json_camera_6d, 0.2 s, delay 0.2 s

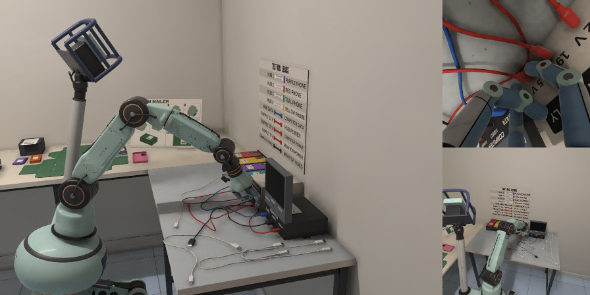R 120 219 1570, 43 82 37, 87 -49 8, 31, tips 0 28 101, 19 10 146, -19 10 147. Base. Camera 710, -2 -95 -30
{"arm": {"position": [0.120, 0.219, 1.570], "rotation": [-0.250, -0.287, 0.925, 0.868, -0.490, 0.083], "gripper": 0.031, "thumb": [0.000, 0.028, 0.101], "index": [0.019, 0.010, 0.146], "middle": [-0.019, 0.010, 0.147]}, "base": [0.000, 0.000, 0.000]}

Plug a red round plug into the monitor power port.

{"arm": {"position": [0.091, 0.188, 1.561], "rotation": [-0.367, -0.277, 0.888, 0.840, -0.509, 0.188], "gripper": 0.037, "thumb": [0.000, -0.021, 0.133], "index": [0.023, 0.013, 0.133], "middle": [-0.023, 0.014, 0.133]}, "base": [0.000, 0.000, 0.000]}
